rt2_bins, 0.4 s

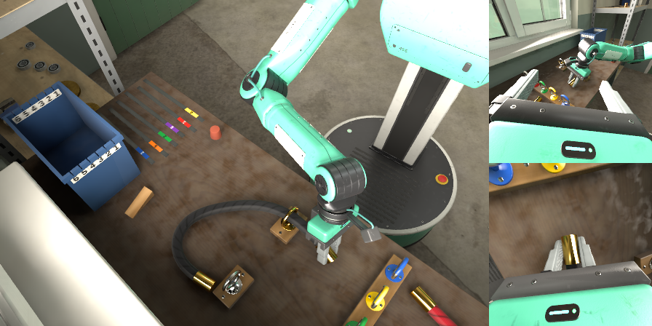R 642 39 31, 29 20 -93, 95 -17 26, 27. L 483 276 275, 56 -81 -17, -82 -53 -20, 110. Camera 927 88 805, -39 -37 -84, -62 78 -6

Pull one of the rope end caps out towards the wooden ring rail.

0 126 162 121 131 131 148 255 128 128 128 128 128 128 0
